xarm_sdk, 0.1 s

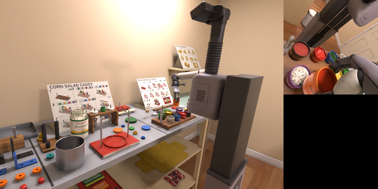R 416 -288 989, 0 0 -100, -70 72 0, 46, tips 14 6 105, 20 65 105, 5 65 105, -8 36 47. Base. Camera -291 806 1317, 69 -68 -23, -69 -72 6
arm.set_servo_cartesian([416.2, -288.0, 989.1, -179.9, 0.1, -135.8])
arm.set_gripper_position(490)
arm.move_thumb(13.5, 5.7, 104.5)
arm.move_index(20.2, 64.8, 105.3)
arm.move_middle(5.5, 64.6, 104.9)
arm.move_ring(-8.2, 36.5, 46.6)
base.move(0.0, 0.0, 0.0)

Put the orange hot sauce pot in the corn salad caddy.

arm.set_servo_cartesian([392.6, -241.7, 977.7, -180.0, 0.2, -135.8])
arm.set_gripper_position(335)
arm.move_thumb(14.4, 20.7, 103.5)
arm.move_index(19.1, 57.9, 104.6)
arm.move_middle(5.3, 57.6, 103.3)
arm.move_ring(-8.2, 36.1, 46.6)
base.move(0.0, -0.2, 0.0)
